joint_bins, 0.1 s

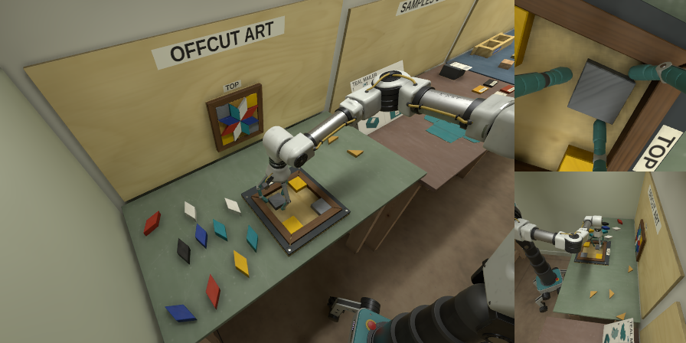R joints 80 40 -98 99 79 -77 97, 590 -171 30, 0 1 -100, 80 -59 0, 68, tips 0 -40 199, 36 20 199, -36 20 200. Torso joints 433. Base. Camera 379 344 788, 34 -60 -73, -89 -45 -5

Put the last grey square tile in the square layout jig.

127 133 127 136 118 133 139 100 128 128 128 128 128 128 128 128 128 128 128 128 128
